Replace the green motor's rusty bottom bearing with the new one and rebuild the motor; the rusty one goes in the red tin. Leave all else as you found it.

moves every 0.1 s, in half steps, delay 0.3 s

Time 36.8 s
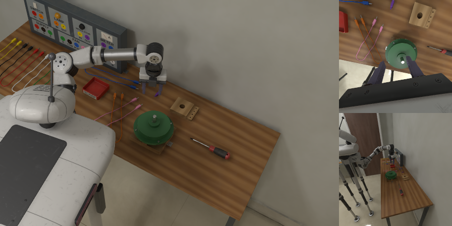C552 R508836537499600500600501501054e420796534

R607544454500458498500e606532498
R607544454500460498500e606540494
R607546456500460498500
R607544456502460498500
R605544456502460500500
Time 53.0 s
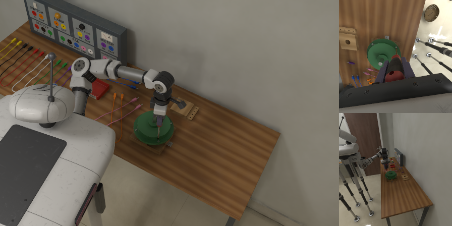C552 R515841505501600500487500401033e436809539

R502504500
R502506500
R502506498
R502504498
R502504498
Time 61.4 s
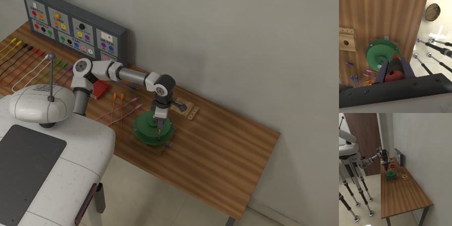C552 R516844504500600500488500401033e437810540

R498512500498376502500e482464486
R498512498498376502500e490482492
R498512498498376500500e496500500
R498512496498374500500e496504502
R498512496498374500500e498506502
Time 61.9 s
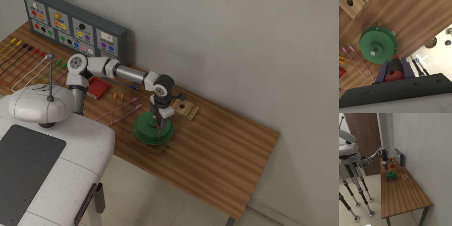C552 R516844504500600500563500422033e433800536

R500510496498374500500e498506502
R500510496498374500500e498504502
R502510496496374500500e500508504
R502510496498376500500e502512506
R504510496498376500500e502508504
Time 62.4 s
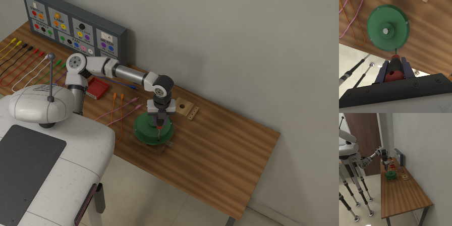C552 R515844503500600501598500522033e432799536

R504510498498374500500e500506504
R504510498498374498500e500508504
R504510498498374498500e498504502
R504510500498376498500e500506502
R504510500498376498500e500506502
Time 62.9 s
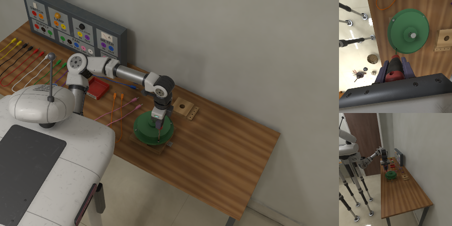C552 R515844503500600501524499597033e433799536

R506510500498374498500e500504502
R506510502498374500500e502508504
R504510502498382500500e498496498
R502510502500424498500e494494496
R502510500500468498500
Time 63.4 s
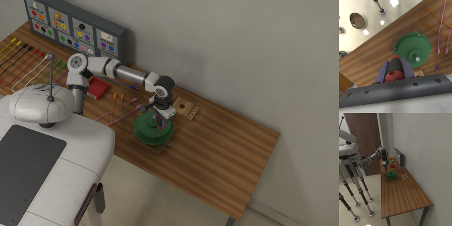C552 R516844503500600501424499565033e434799536

hold
hold
R502500502
R502490502498508498500
R500488500498550498500
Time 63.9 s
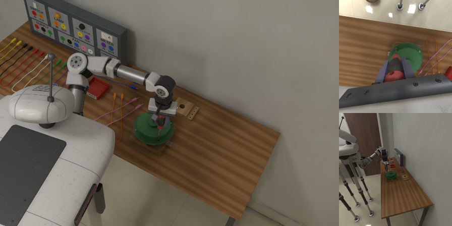C552 R516844503499600501401499514033e434798535

R498494498500594498500
R498500498502618500500
R498500498502624500500
R498500498500624500500e510526510
R496500498500624500500e500504502
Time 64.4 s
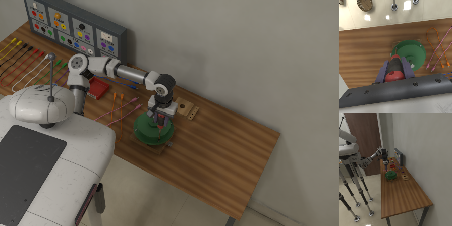C552 R516842503501600500411501546033e434802537

R496500500500624500500e498500500
R498500500500624500500e496496498
R498500502500624500500e496496498
R496498502500624500500e498500500
R496500502500624500500e496498500
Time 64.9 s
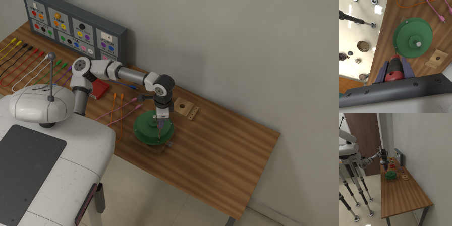C552 R516842502500600500501500600033e436808539

R498500502500624500500e498500500
R500500502500624500500e500500500
R500500504500624500500e500500500
R502500504500624500500e500498500
R502500504500624500500e500494498
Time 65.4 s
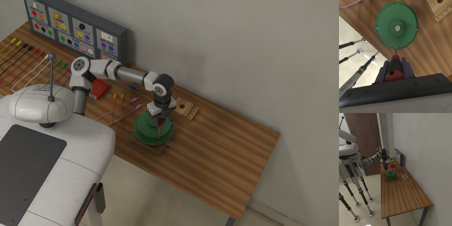C552 R515842503500600500590500543033e436807539

R502500502500624500500e500498500
R502500502500624500500e502504502
R502500502500624500500e502500500
R502500502500620500500e504506502
R502500500500604498500
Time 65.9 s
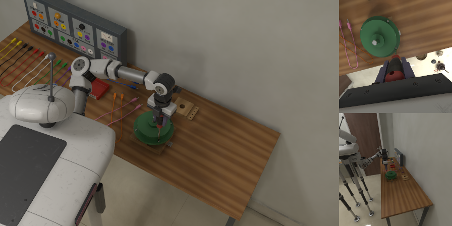C552 R515842504500600500579500439033e436807539

R502504500500582498500
R502512500500548500500
R502514498502512500500
R500510500502472500500
R498508500500440500500
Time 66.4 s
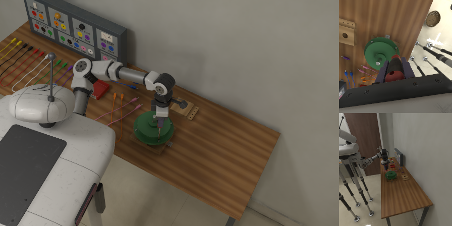C552 R516843504500600500494500400033e438811540

R498508502500408500500
R496508500500386502500
R496508500500376502500
R496508498498374502500
R498508498498374500500e486472488
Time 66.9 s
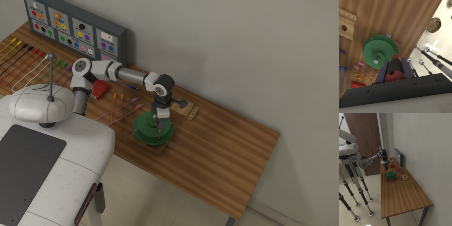C552 R516844504500600500524500403033e436808539

R498508496498374502500e494488494
R500504496498374502500e502504502
R500504496498374500500e498498500
R500504496498374500500e498498500
R500504496498372500500e500506502
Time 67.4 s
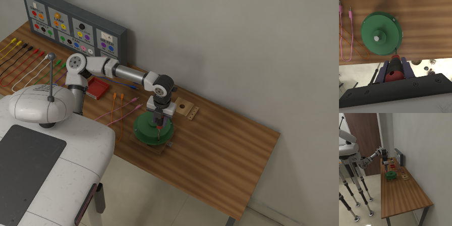C552 R515844504500600500597500477033e432799536

R502504496498372500500e504510504
R504504496498374500500e502504502
R504504496498374498500e502508504
R504504496498374498500e504510504
R504504498498374498500e500500500
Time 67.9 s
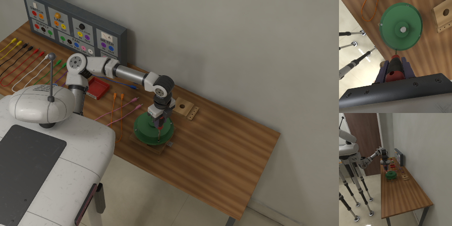C552 R515844503500600501563500577033e433799536

R504504500498374498500e498504502
R504504500498374498500e500506502
R506504502498374498500e500502500
R504504502500372498500e498498500
R504504502500380498500e502512506
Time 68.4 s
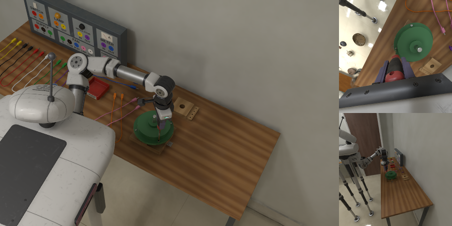C552 R516844503500600501459499591033e433799536

R502504502500422498500
hold
hold
hold
R502496500
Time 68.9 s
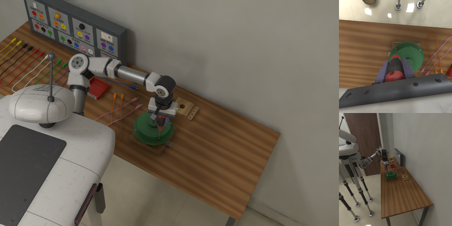C552 R516844503499600501401499517033e434800536

R502488500500506498500
R502488500500548498500
R498494498500594500500e516546518
R498500498500618500500
R498502498500622500500e510528510
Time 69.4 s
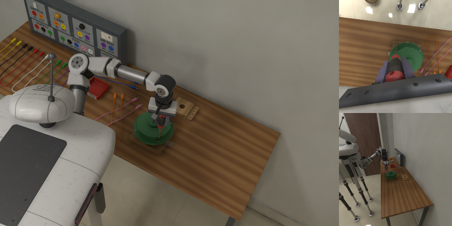C552 R517842503500600501402500519033e434800536

R496500498500624500500e496498500
R496498498500624500500e496498500
R496500500500624500500e496500500
R498500502500624500500e498500500
R498500502500624500500e498500500
